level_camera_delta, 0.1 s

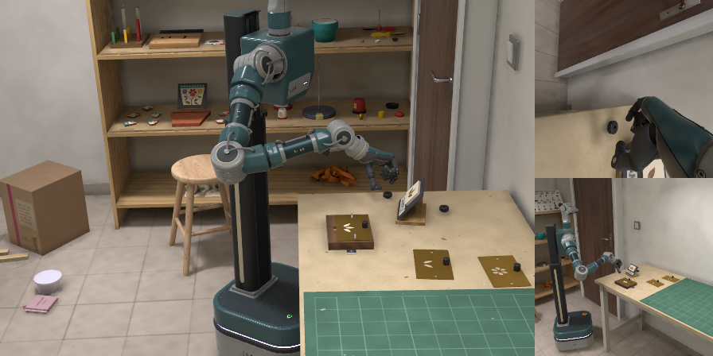R 314 926 2022, 35 86 -38, 75 0 67, 24, tips 16 20 106, 16 74 108, 6 43 74, -10 40 66, -21 39 60. Base. Camera 960, -1 40 92, 100 4 0

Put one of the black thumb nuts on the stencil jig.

R505520503500500500497t500502500i500497500m500500499r500500500l500500500 B500500500
